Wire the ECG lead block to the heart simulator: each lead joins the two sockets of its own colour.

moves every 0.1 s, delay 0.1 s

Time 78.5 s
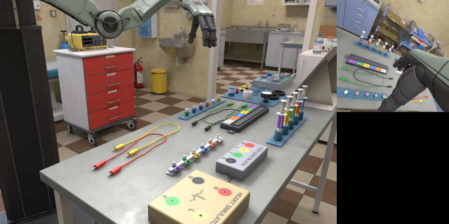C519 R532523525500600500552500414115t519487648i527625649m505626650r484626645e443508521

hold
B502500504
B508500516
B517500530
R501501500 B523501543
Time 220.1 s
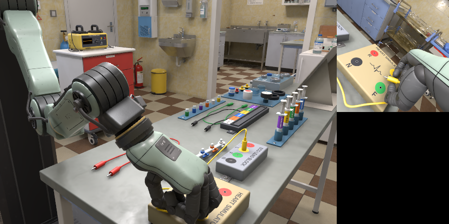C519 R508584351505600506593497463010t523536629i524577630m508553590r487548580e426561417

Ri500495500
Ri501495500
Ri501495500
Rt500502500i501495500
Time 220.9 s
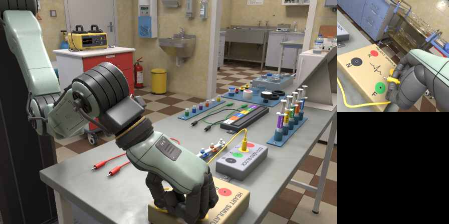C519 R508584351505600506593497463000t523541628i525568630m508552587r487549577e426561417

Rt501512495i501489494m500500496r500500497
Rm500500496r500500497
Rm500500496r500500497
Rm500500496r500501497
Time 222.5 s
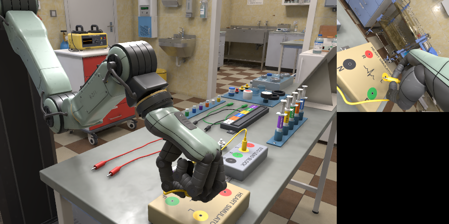C519 R510576349489596473590498457000t522542628i525568630m508554576r487552568e433563426

R503498501485504507500
R504498501485503507500
R504498500485503507500
R503500500485504507500
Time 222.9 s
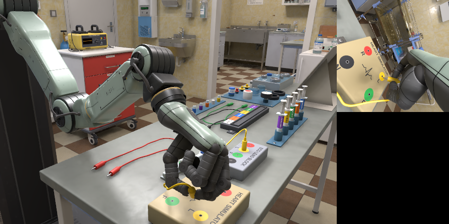C519 R511574348478585453588497452000t522542628i525568630m508554576r487552568e436565434

R503500500485504507500
R504499501485503507500
R504499501484503507500
R503501500484504507500
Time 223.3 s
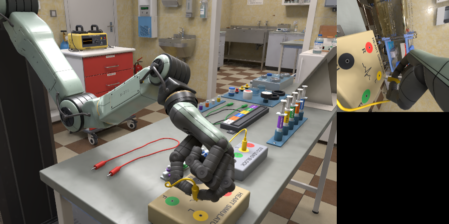C519 R512573348466570437586495448000t522542628i525568630m508554576r487552568e438568440

R504502500485504507500
R504501501487503506500
R503501501489502505500
R502502500491502504500
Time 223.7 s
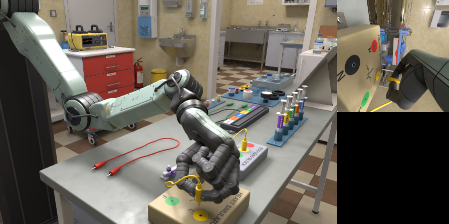C519 R513573348457551426583491445000t522542628i525568630m508554576r487552568e439568444

R502503499494502503500
R502503499497501502500
R501504500
hold
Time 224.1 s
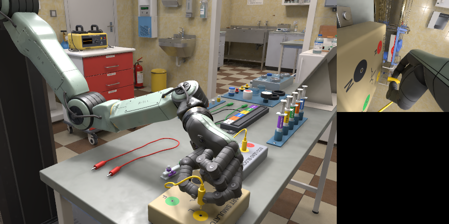C519 R514574347453544423582490444000t522542628i525568630m508554576r487552568e440568445

hold
hold
R500503499497500500500
R500506499495500500500
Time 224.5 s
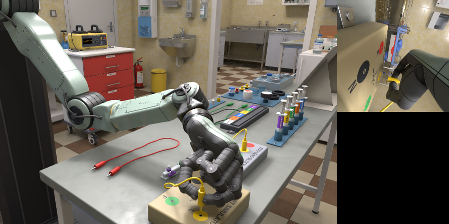C519 R514574347453543423582490444000t522542628i525568630m508554576r487552568e440568445

R500505500
R499503500
R499504500
R500505500
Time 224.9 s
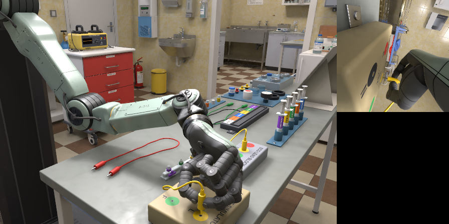C519 R514577347453540421583488445000t522542628i525568630m508554576r487552568e439569446

hold
R500501500
hold
hold
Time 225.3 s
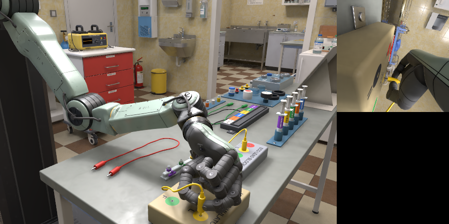C519 R514577347453540421583488445000t522542628i525568630m508554576r487552568e439569446

R500502499t503518491i504482490m500500501r500499500
Rt504524486i505477485
R500503500t504524486i505476484
R499504500t505525486m500500499
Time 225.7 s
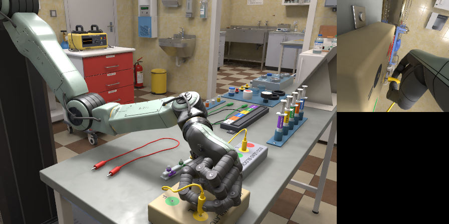C519 R514578347453540421583488445000t521543627i525567630m508554577r487551568e439569446

R499505500i505476484r500501500
R499506500
R499507500
R499508500
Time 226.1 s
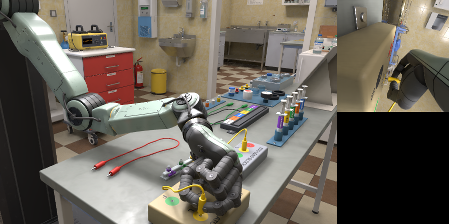C519 R514578347454540421582487445000t520544627i525568630m508554576r487552568e439569446

R499507500
R499507500
R499508500
hold
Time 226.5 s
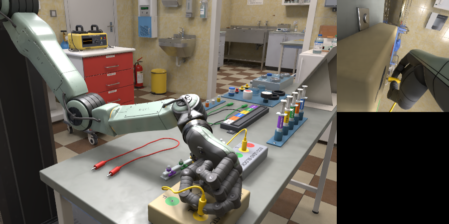C519 R514579347454540421582487445000t520544627i525568630m508554576r487552568e439569446

hold
R498508500
R497509500
R497510501
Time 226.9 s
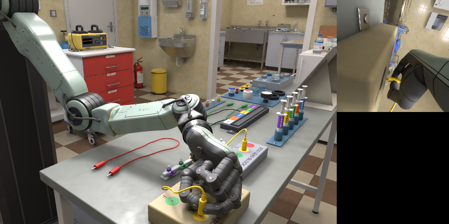C519 R514579347454541421582487445000t520544627i525568630m508554576r487552568e439570446

R497511501
R497512500
R497513500
R497513500
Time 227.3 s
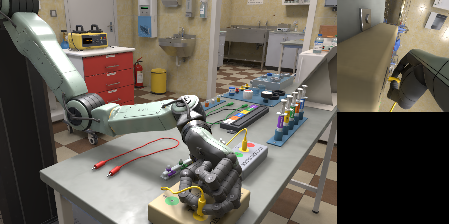C519 R514580347454541421582486445000t520544627i525568630m508554576r487552568e438570446

R497513500
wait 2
R497513500
R497514500
R497516500
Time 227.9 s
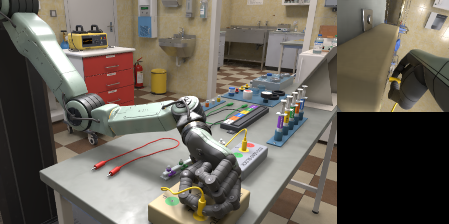C519 R514580347454541421582486445000t519545626i525568630m508554576r487552568e438570446

R497517500
R497515500
R498515500
hold
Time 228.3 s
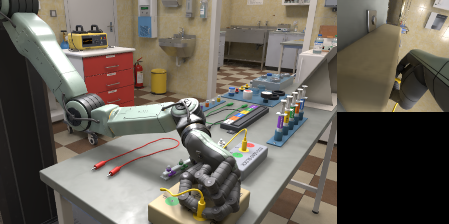C519 R514582347454541421582486445000t518545626i525568630m508554576r487552568e438570446

R497516500
hold
hold
hold
R498511499
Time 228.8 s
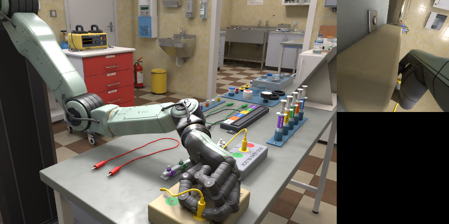C519 R514582347454541421582486445000t517545626i525568630m508554576r487552568e438570447

R499508499
R499504499
R499500499
R500498499
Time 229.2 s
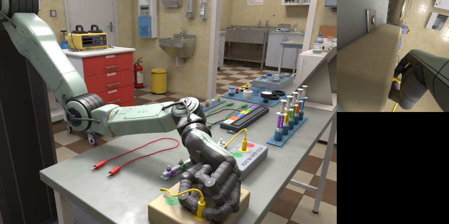C519 R514581347454541421582487445000t519545626i525568630m508554576r487552568e438570446

R500496499
hold
R500496499
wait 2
R499499500
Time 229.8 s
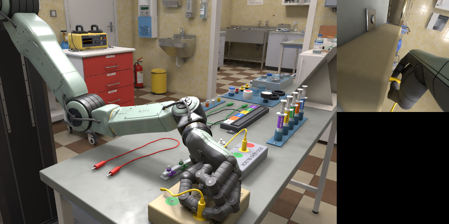C519 R514581347453540421583488445000t519544627i525568630m508554576r487552568e438570446

hold
R500499500
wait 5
Rt504517491i503482489
R499498500t501505498i501494498
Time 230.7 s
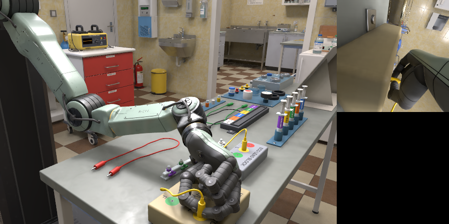C519 R514581347453540421583488445000t519544627i525568631m508554576r487552568e438570446

R500496500t500499500i499500500
hold
Rt500500499i500500499
Rt500500499i501501499
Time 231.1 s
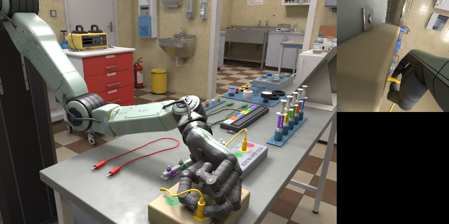C519 R514580347453540421583488445001t519542627i524570631m508554576r487552568e439570446

Rt500498499i501503499
Rt501494501i499507499m500499505r500498504
Rt502493502m500499507r500499506
Rt502496501i499503500m500500507r500499506
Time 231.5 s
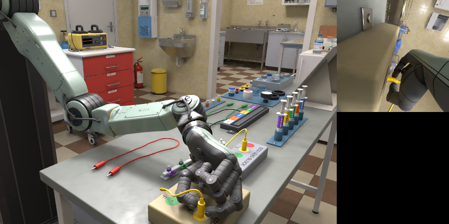C519 R514580347453540421583488445009t520536628i524576630m508553580r487550571e439570446

Rt501500501m500500507r500499506
Rt501502500m500499506r500498505
R501499502m500499505r500498504
R503496506t501501500
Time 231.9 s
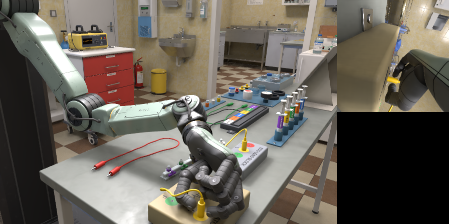C519 R514580347453540421583488445009t522536628i524576630m508552588r487548578e439570446

R506493510
R509491514r500500501
R510489517
R508491514
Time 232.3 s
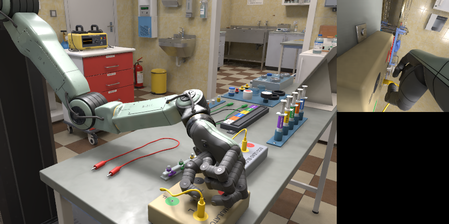C519 R517576353453540421583488445009t522537628i524576630m508552589r487548580e441569449

R505494509
hold
R501499500
hold
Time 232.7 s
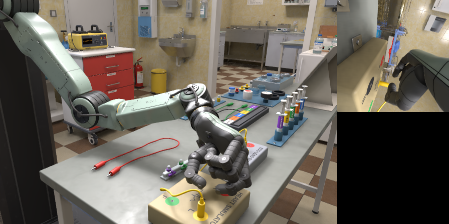C519 R519575355453540421583488445009t522537628i524576630m508552589r487548580e442568450

R500500500
R500499500
R500494500e499495500
R500486500e499487500
R500479500e499481500
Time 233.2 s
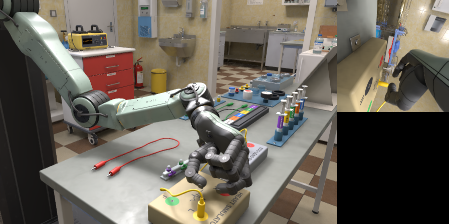C519 R519571355453540421583488445009t522537628i524576630m508552589r487548580e442566449

R500476500e500480500
R500477500e500481500
R500481500e499482500
R500485500e498482501
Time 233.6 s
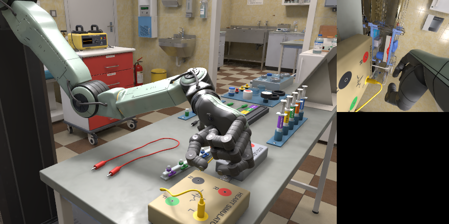C519 R519562355453540421583488445009t522537628i524576630m508552589r487548580e442557449

R499492500e498486501
hold
R500501500
hold
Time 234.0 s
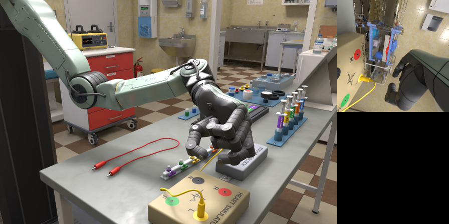C519 R519560356453540421583488445009t522537628i524576630m508552589r487548580e442553450

hold
R493499507501500499500
R485499515504500498500
R478501522507501496500
